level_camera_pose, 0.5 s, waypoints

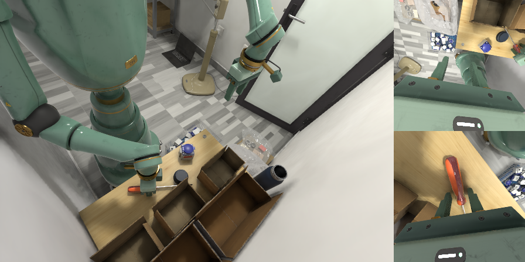R -43 692 189, 3 99 -14, -14 14 98, 38. L 212 409 446, 0 100 0, -77 0 -63, 50. Base. Camera 1461, 16 82 55, 98 -20 0
R489673297503599486486514598038 L553602361500600500423500437050 B500500500

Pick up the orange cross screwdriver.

R489674297502599487486513598000 L553602361499600500422500437050
